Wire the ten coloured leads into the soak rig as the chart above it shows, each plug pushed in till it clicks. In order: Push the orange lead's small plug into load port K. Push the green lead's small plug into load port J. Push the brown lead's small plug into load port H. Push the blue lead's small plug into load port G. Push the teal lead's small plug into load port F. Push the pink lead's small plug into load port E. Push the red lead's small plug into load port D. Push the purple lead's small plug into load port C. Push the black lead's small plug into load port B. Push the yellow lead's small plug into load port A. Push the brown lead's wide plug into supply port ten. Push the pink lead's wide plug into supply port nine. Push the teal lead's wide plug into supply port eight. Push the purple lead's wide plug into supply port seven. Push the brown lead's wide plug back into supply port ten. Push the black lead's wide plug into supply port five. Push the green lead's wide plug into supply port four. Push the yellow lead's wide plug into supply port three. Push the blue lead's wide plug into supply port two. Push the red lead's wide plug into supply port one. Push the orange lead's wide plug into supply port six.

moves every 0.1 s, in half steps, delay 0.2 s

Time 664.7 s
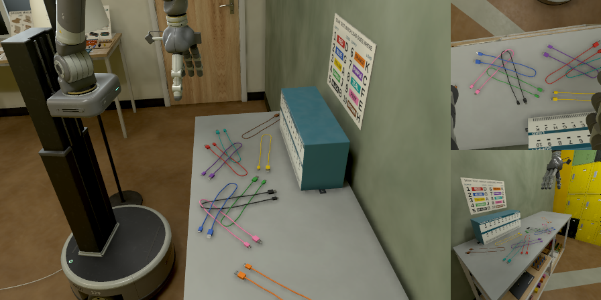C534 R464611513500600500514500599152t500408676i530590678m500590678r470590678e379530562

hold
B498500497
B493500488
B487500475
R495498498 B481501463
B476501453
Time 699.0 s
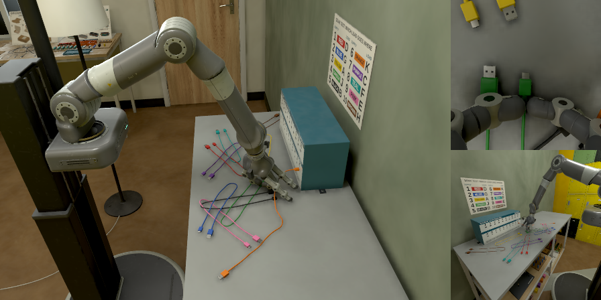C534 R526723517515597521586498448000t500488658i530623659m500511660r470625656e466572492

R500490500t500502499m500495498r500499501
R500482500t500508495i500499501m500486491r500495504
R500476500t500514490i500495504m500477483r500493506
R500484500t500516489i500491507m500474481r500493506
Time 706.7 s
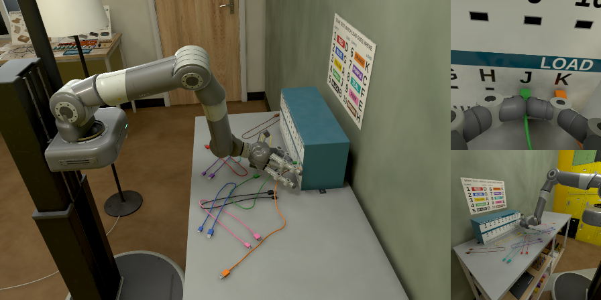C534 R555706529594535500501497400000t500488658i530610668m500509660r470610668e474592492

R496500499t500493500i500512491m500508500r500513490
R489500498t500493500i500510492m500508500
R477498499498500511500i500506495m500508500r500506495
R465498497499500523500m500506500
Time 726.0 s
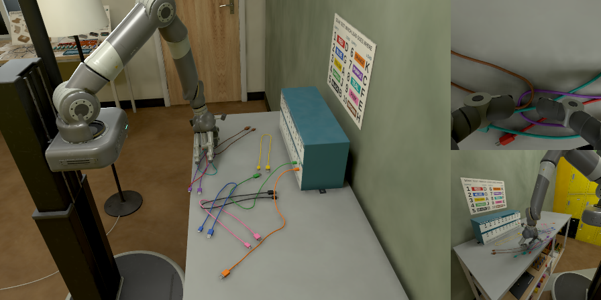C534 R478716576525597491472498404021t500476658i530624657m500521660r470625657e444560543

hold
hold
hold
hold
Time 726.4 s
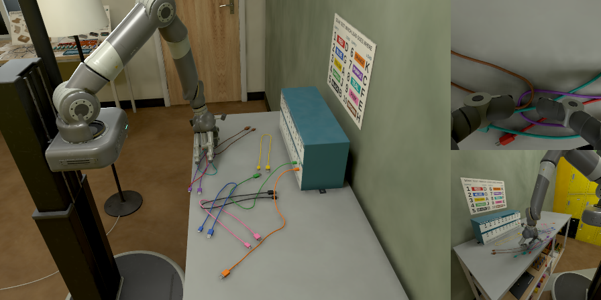C534 R478716576525597491472498404021t500476658i530624657m500521660r470625657e444560543

hold
hold
hold
hold
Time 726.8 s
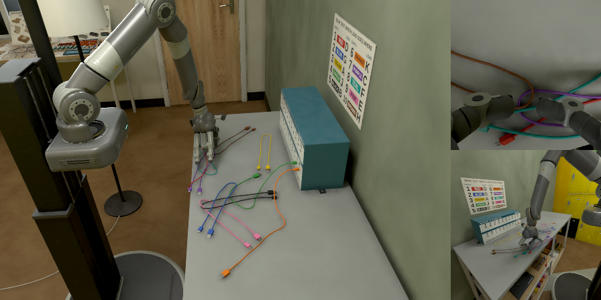C534 R478716576525597491472498404021t500476658i530624657m500521660r470625657e444560543

hold
hold
hold
hold
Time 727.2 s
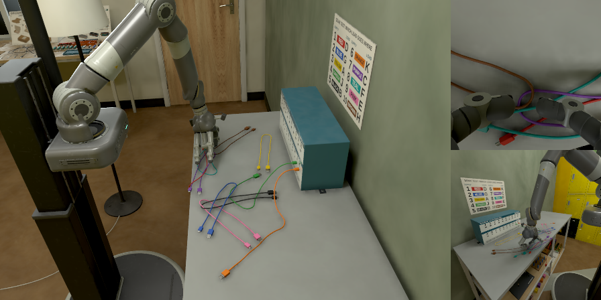C534 R478716576525597491472498404021t500476658i530624657m500521660r470625657e444560543

hold
hold
hold
hold
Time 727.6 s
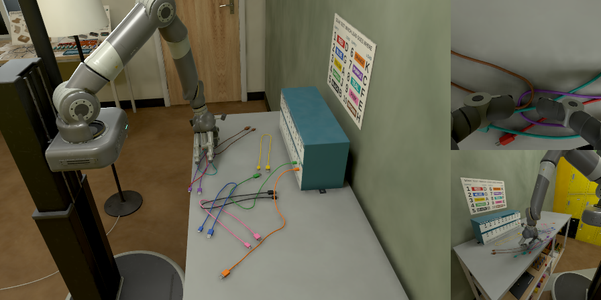C534 R478716576525597491472498404021t500476658i530624657m500521660r470625657e444560543

hold
hold
hold
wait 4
R502476502500498500500t500503500m500498500
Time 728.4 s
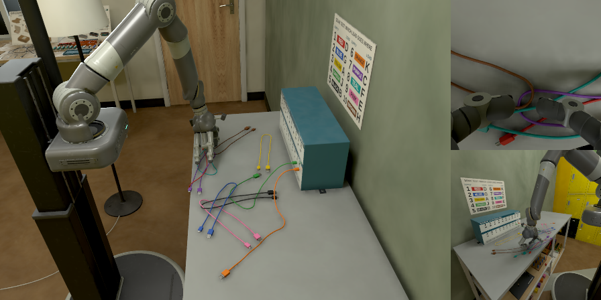C534 R478716576525597491472498404021t500476658i530624657m500521660r470625657e444560543

R505452505500492500500t500502500m500497499
R513438514500486500500t500506497i500497502m500490495r500497502
R523438524500478502500t500501499i500500499m500498499r500499500
R539450539500472502500t500506498i500498501m500492497r500498501
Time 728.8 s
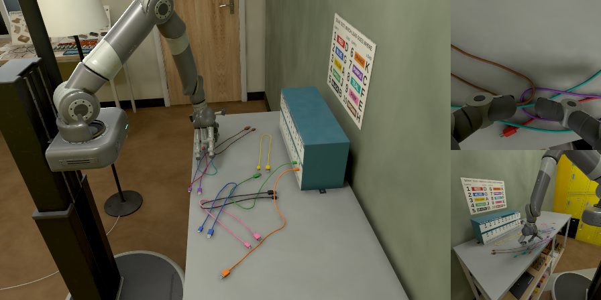C534 R479709577525596492476498403017t500478658i530624657m500519659r470625657e443556540

R549464549500468500500t500501502i500503498m500502503r500505496
R552478552500466500500t500501500i500500501m500497500r500505496
R550486553500464500500t500499502i500502499m500504503r500503497
R550492551502464500500t500499501r500504496
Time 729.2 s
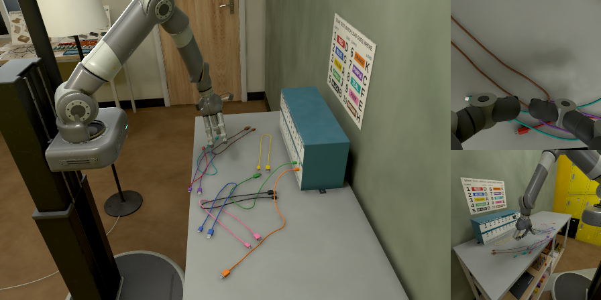C534 R488699586526597497498498400008t500482657i530624657m500514658r470619662e445554532

R547496549502466500500
R547502549502466500500
R547506549502464500500
R549512549502464500500
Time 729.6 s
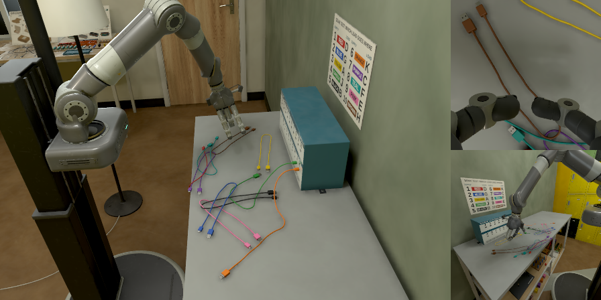C534 R499697598525597504526498403012t500481658i530624658m500516660r470624657e453561528

R549520549502466498500
R547534549502468498500
R545544548502468500500
R534554534502476500500
